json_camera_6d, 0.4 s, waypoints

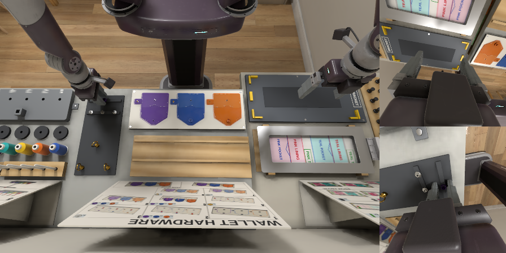R -326 -104 724, 1 32 95, 0 -95 32, 25. L 375 -97 563, 0 32 95, -100 -1 1, 94. Base. Camera 682, 0 -32 -95
{"right": {"position": [-0.326, -0.104, 0.724], "rotation": [-1.000, 0.000, 0.011, 0.004, -0.948, 0.320], "gripper": 0.025}, "left": {"position": [0.375, -0.097, 0.563], "rotation": [-0.010, 0.948, -0.318, -1.000, -0.009, 0.006], "gripper": 0.094}, "base": [0.000, 0.000, 0.000]}

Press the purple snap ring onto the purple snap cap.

{"right": {"position": [-0.326, -0.103, 0.727], "rotation": [-1.000, 0.000, 0.011, 0.004, -0.947, 0.320], "gripper": 0.025}, "left": {"position": [0.375, -0.097, 0.563], "rotation": [-0.010, 0.948, -0.319, -1.000, -0.009, 0.006], "gripper": 0.094}, "base": [0.000, 0.000, 0.000]}
